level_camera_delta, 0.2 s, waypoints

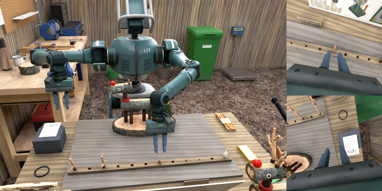R -351 492 847, 3 98 -21, -99 1 -12, 30. L 74 610 710, 3 94 -35, -99 -1 -12, 23. Base. Camera 1556, 0 46 89, 100 -1 0

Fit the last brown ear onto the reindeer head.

R500500500 L500512496500500500500 B500500500
